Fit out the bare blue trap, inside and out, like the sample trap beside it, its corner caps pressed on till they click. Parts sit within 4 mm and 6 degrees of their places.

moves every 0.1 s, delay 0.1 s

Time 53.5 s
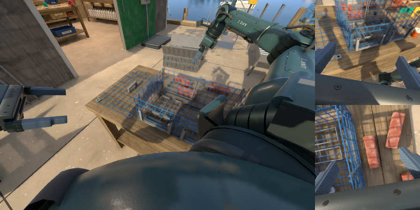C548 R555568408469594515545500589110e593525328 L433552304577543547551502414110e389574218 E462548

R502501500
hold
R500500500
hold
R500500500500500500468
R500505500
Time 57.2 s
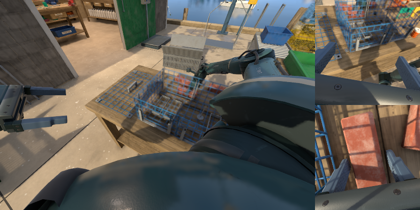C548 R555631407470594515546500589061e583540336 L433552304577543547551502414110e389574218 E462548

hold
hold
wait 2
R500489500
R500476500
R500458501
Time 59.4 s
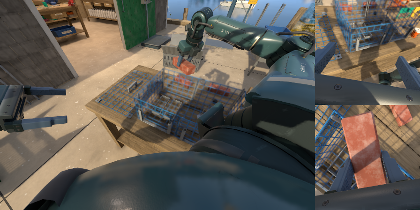C548 R533570392490596527593499537050e594528328 L433552304577543547551502414110e389574218 E462548

R472507479498526500500
R472512479498525500500
R472518480498525500500
R473524480498525500500
R475534481499523501500
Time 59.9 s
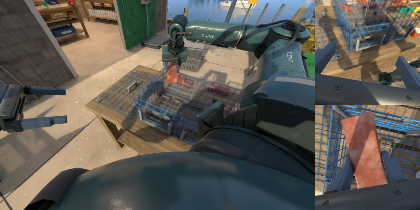C548 R518576381504597526599499489050e584522335 L433552304577543547551502414110e389574218 E462548

R478543483499521501500
R483550486499517501500e474507513
R487553490499512501500e477511511
R493548494500507500500e483513508
R497541497500503500500e486512506
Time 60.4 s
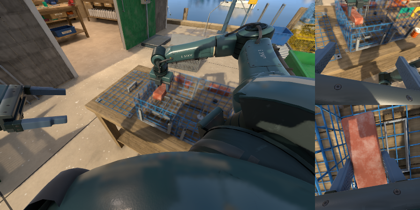C548 R507601373511597521589499455050e570526342 L433552304577543547551502414110e389574218 E462548

R499530499
R500520499
R501509499
hold
hold
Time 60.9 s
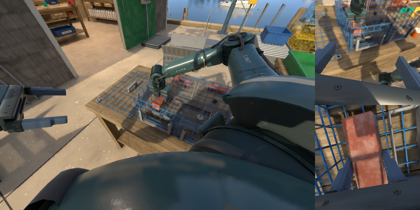C548 R506617372512597520588499453050e565531344 L433552304577543547551502414110e389574218 E462548

hold
R499497500500501500500
hold
R500500500
R500506500
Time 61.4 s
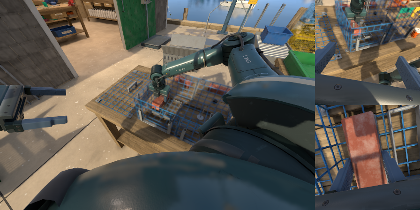C548 R506617372512597520588499452050e565531344 L433552304577543547551502414110e389574218 E462548

R500510500
R501510502
R502509502501500500500
R500507501503500499500
R499505499505500497500
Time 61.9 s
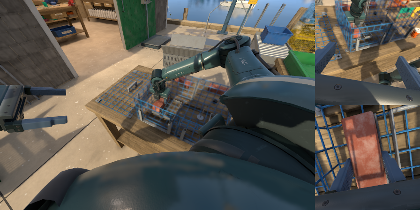C548 R506623373512597521588499452050e564533345 L433552304577543547551502414110e389574218 E462548

R499505498507500496500
R499504498505500497500
hold
hold
hold
R500501499500500501518
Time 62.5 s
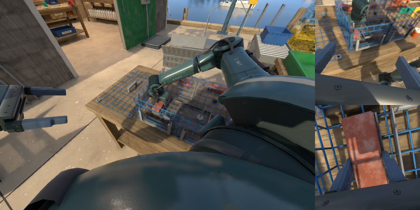C548 R506625372517594529588499452050e560534346 L433552304577543547551502414110e389574218 E462548

hold
R501501499499500500500
hold
hold
hold
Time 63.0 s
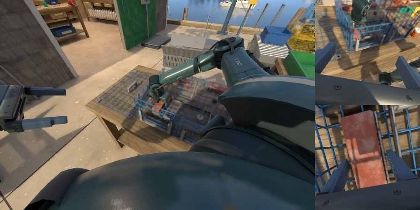C548 R506625372516594529588500452068e561534346 L433552304577543547551502414110e389574218 E462548

R500489500
R501476500e507487498 Le500501500
R503461501500501500500
R508452502500503501510
R516451504499506502500
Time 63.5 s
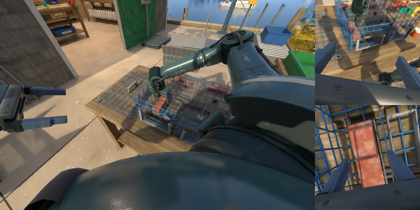C548 R507612372516594529587500451068e564530345 L433552304577543547551502414110e389574218 E462548

R526454506499509502500
R536459509499513503500
R544464511499516504500
R550471513499518505500
R554476514499520505500
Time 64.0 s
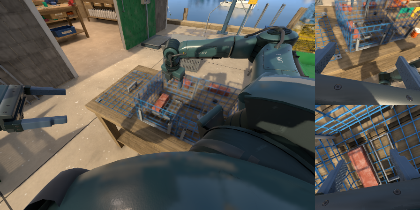C548 R525589377516596524574505433078e583526336 L433552304577543547551502414110e389574219 E462548

R556481514500520505500
R556485514501520505500
R557488515501521505500
R558490515501521505500
R558492515502521505500
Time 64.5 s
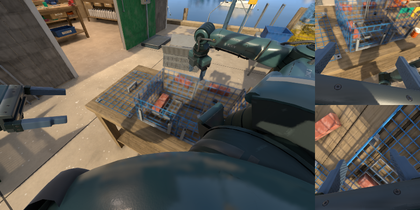C548 R556580385513597518541511410078e599532322 L433552304577543547551502414110e389574219 E462548

R558494515503521504500e511510485
R558496515503521504500e507511488
R558497516503521505500
R558499516504521504500
R559501516504521503500
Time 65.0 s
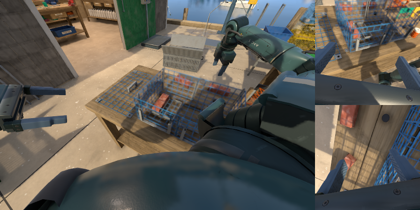C548 R588577394511598518501518402078e606537314 L433552304577543547551502414110e389574219 E462548

R559504516504521503500
R558507516505521503500
R555513516505520502500
R550520515505518502500
R539527513504514501500
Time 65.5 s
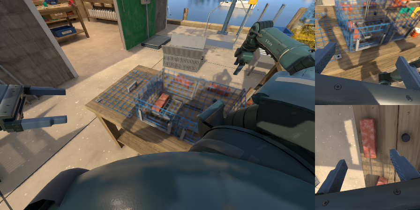C548 R620582403512597521462524411078e605535316 L433552304577543547551502414110e389574219 E462548

R529529509503511500500
R517525506503506499500
R507519503502502499500
R502511501
hold
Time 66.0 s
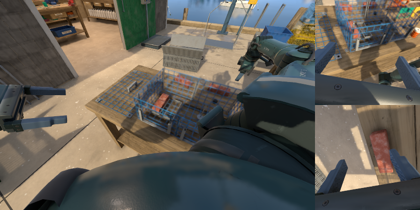C548 R631595406514596523450527418078e600533322 L433552304577543547551502414110e389574219 E462548

R499500501
hold
hold
hold
B501501504
B504501515
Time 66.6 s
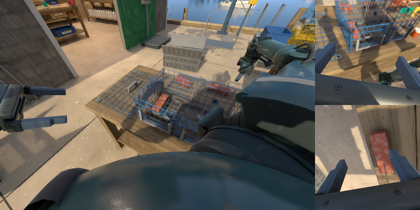C548 R631595406514596523450527418078e600533322 L433552304577543547551502414110e389574219 E462548

B507502524
B507502523
hold
hold
hold
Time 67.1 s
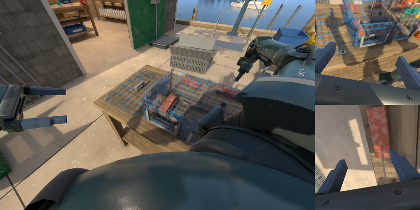C548 R631595406515596523450527418078e600533322 L433552304577543547551501414110e390574218 E462548

hold
hold
hold
hold
R500501500 L500501500
R500506500e500506500 L500506500e500506500
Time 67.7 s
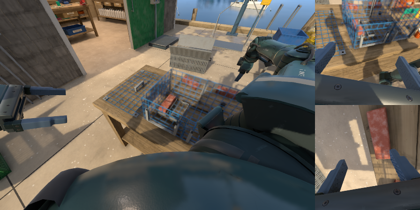C548 R631595406514596523450527418078e600533322 L433552304577543547551502414110e389574219 E462548

R500515500e500515500 L500515500e500515500
R500522500e500521500 L500522500e500521499
R500525500e499522501 L500525500e501523498
R500524500e499521501 L500524500e501522499
R500522500e499520501 L500522500e500521500
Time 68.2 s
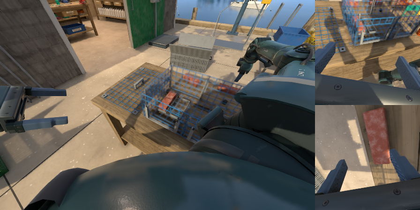C548 R631597406514596523450527418078e599533322 L433553304577543547551502414110e389575218 E462548

R500519500e500520500 L500519500e500520500
R500513500e501520499 L500514500e499517503
Re501512499
R500501500
hold
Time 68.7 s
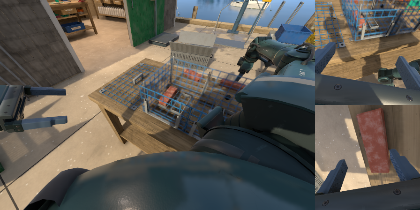C548 R631595406514596523450527418078e600533322 L433552304577543547551501414110e389574219 E462548

hold
hold
R500511500
R500522500
R501528500
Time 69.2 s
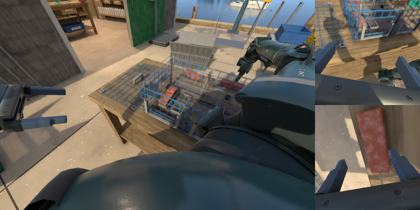C548 R631597406514596523450527418078e599533323 L433552304577543547551502414110e389574219 E462548

R501529500
R500526500
R500521500
R500516500
R500512500
